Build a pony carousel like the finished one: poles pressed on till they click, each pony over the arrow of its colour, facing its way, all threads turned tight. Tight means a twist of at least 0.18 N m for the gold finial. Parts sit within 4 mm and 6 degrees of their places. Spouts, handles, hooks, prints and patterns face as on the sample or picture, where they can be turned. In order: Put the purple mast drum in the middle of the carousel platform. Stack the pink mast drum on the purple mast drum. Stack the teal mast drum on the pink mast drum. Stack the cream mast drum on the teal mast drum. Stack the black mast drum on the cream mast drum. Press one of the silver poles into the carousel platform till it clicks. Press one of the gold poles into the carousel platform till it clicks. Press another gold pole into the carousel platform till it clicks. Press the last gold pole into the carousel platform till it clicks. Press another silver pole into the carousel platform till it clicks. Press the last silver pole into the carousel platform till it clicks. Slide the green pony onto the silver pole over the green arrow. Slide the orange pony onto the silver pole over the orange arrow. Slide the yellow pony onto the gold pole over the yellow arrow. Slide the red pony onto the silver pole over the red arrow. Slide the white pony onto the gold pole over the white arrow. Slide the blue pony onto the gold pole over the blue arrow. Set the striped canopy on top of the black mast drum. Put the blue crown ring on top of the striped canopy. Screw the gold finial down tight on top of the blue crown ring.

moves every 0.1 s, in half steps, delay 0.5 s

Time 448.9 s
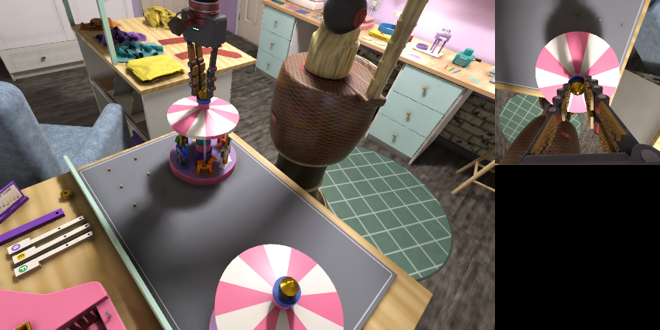C544 R484586406500600500420500560024e557452457

hold
hold
hold
hold
R502500503500484500500
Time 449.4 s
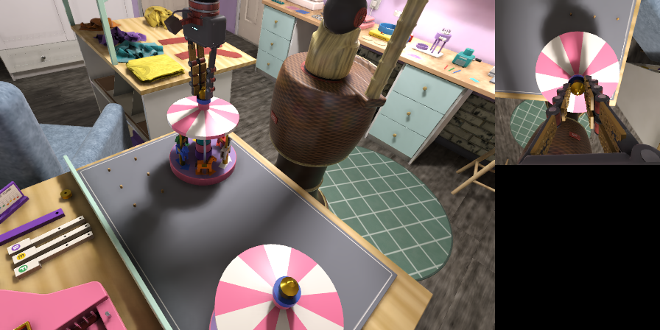C544 R484586406500600500424500566024e557452458

R502498503500454500500
R502498503500426500500
R503498501500408500500
R504500502500402500500
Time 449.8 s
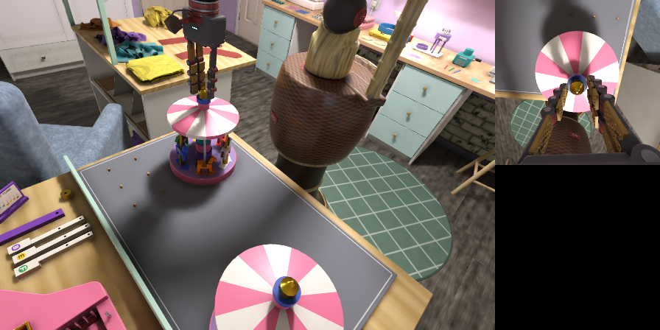C544 R483586406500600500424500566035e557452458

R502500503500400500500
R502500503500400500500
R501498502499398498500
R502498503499398498500
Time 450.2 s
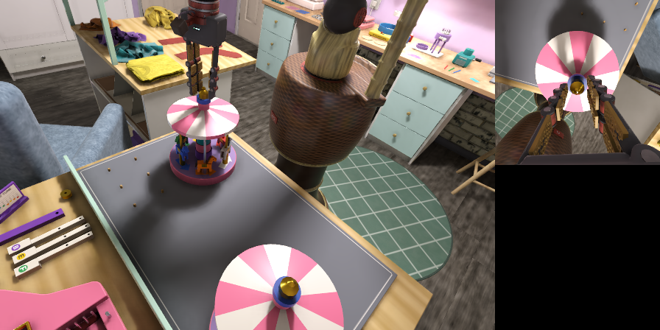C544 R483586406500600500408500539035e557451458

R502500503498400501500
R504500502498400501500
R504498502500398500500
R501498502500398500500
